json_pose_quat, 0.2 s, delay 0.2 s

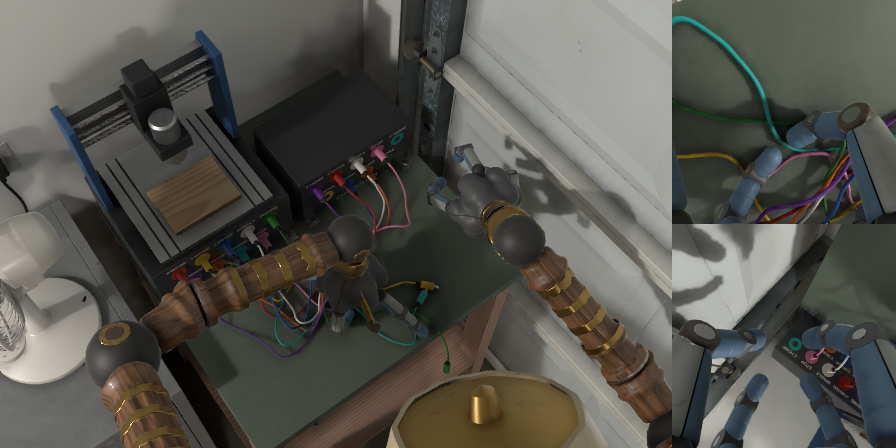R 830 -161 1003, 81 12 -57, -17 98 -3, 61, tips 0 -40 179, 40 0 179, 0 41 179, -40 0 179. L 666 68 820, 0 0 -100, -87 49 0, 15, tips 0 18 162, 147 0 157, 0 -17 162, -146 0 157. Base. Camera 4 114 2301, 50 -2 -87, -9 -100 -3
{"right": {"position": [0.830, -0.161, 1.003], "rotation": [0.461, -0.084, 0.883, 0.025], "gripper": 0.061, "thumb": [0.000, -0.040, 0.179], "index": [0.040, 0.000, 0.179], "middle": [0.000, 0.041, 0.179], "ring": [-0.040, 0.000, 0.179]}, "left": {"position": [0.666, 0.068, 0.820], "rotation": [0.001, 0.507, -0.862, 0.002], "gripper": 0.015, "thumb": [0.000, 0.018, 0.162], "index": [0.147, 0.000, 0.157], "middle": [0.000, -0.017, 0.162], "ring": [-0.146, 0.000, 0.157]}, "base": [0.000, 0.000, 0.000]}

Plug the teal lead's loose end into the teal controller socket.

{"right": {"position": [0.830, -0.161, 1.002], "thumb": [0.000, -0.040, 0.178], "middle": [0.000, 0.040, 0.178]}, "left": {"position": [0.665, 0.069, 0.819], "gripper": 0.001, "thumb": [0.000, 0.010, 0.162], "middle": [0.000, -0.009, 0.163], "ring": [-0.147, 0.000, 0.157]}}
